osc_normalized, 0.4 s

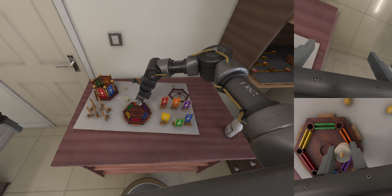R 608 -33 82, 17 28 -95, 86 -50 1, 30. L 390 493 263, 0 0 -100, 0 100 0, 110. Base. Camera 127 -11 658, 65 -10 -75, -15 -99 0

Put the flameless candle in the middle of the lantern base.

[-0.190, 0.109, -0.096, 0.000, 0.000, 0.000, 0.98, 0.000, 0.000, 0.000, 0.000, 0.000, 0.000, -1.00, 0.000, 0.000, 0.000]
